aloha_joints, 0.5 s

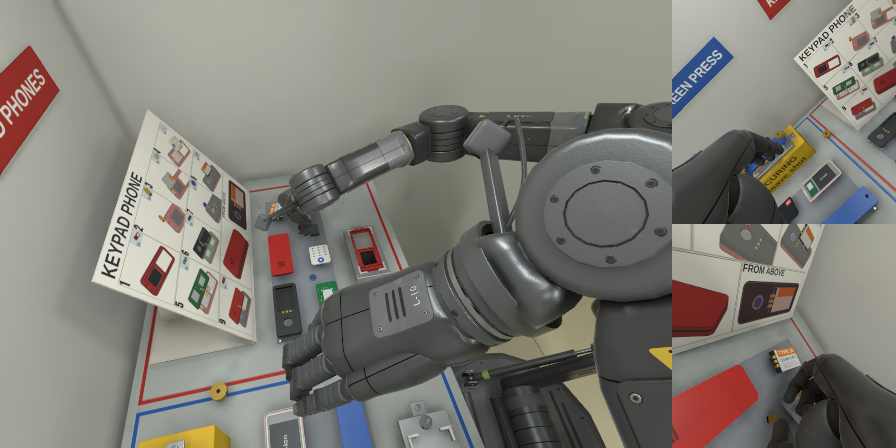R joints 75 35 -73 72 -144 97 -94, 606 -339 875, -10 -7 -99, 54 -84 0, 9, tips 18 30 106, 18 64 108, 6 43 74, -10 41 66, -22 40 60. L joints 104 27 -67 99 69 -104 65, 501 79 1157, 0 0 -100, -100 0 0, 96, tips 15 12 123, 21 -106 124, 4 -106 125, -13 -107 122, -28 -104 102. Torso joints 272. Base. Camera 526 195 1470, -1 -67 -74, -100 4 -3
[1.822, 0.469, -1.162, 1.734, 1.196, -1.812, 1.136, 1.00, 0.015, 0.012, 0.123, 0.021, -0.106, 0.124, 0.004, -0.106, 0.125, -0.013, -0.107, 0.122, -0.028, -0.104, 0.102, 1.308, 0.618, -1.266, 1.252, -2.508, 1.698, -1.641, 0.09, 0.018, 0.030, 0.106, 0.018, 0.064, 0.108, 0.006, 0.043, 0.074, -0.010, 0.041, 0.066, -0.022, 0.040, 0.060, 0.272, 0.000, 0.000, 0.000]

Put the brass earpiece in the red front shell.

[1.822, 0.469, -1.162, 1.734, 1.196, -1.811, 1.136, 1.00, 0.015, 0.012, 0.123, 0.021, -0.106, 0.124, 0.004, -0.106, 0.125, -0.013, -0.107, 0.122, -0.028, -0.104, 0.102, 1.271, 0.624, -1.278, 1.244, -2.511, 1.656, -1.632, 0.09, 0.017, 0.030, 0.107, 0.017, 0.063, 0.108, 0.006, 0.043, 0.074, -0.010, 0.040, 0.065, -0.021, 0.039, 0.059, 0.272, 0.000, 0.000, 0.000]
